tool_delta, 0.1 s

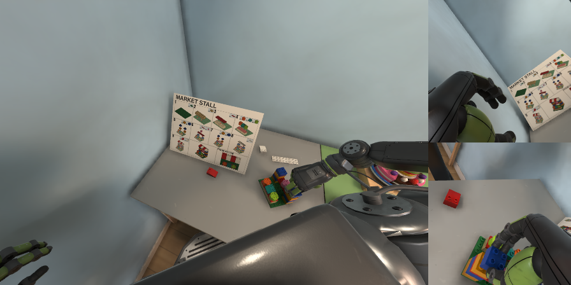R 309 531 197, -1 100 0, -98 -1 -20, 25, tips 15 27 124, 24 67 125, 6 67 125, -10 43 56, -22 42 51. L -344 365 -5, 33 64 69, -29 77 -57, 42, tips 15 -18 124, 24 -76 126, 6 -75 125, -10 -40 66, -21 -39 59. Base. Head -19 51. Camera 636, 0 77 63, 100 0 0

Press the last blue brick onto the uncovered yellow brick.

R499501500500500500485t504536484i498481494m499481492r500500500l501499501 L500500500t500500500i500499500m500500500r500500500l500500499 B500500500
